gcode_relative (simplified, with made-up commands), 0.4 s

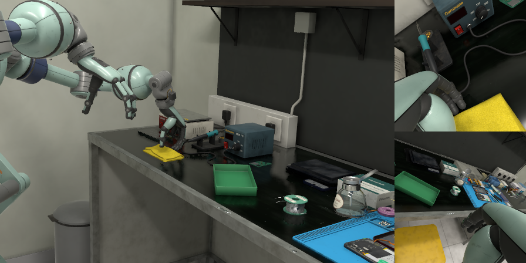R 482 15 227, 0 0 -100, 100 0 0, 96, tips 15 -12 123, 21 106 124, 4 106 125, -13 107 122. L 522 453 31, -22 -27 -94, -59 -73 35, 41, tips 15 -19 125, 23 -74 125, 6 -74 125, -10 -40 66. Camera 911 -1066 460, -18 95 -23, 98 20 4

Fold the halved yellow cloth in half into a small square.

T2 G91 G1 X7.5 Y8.1 Z11.8 A0.9 B-0.6 C-2.5 S41.1
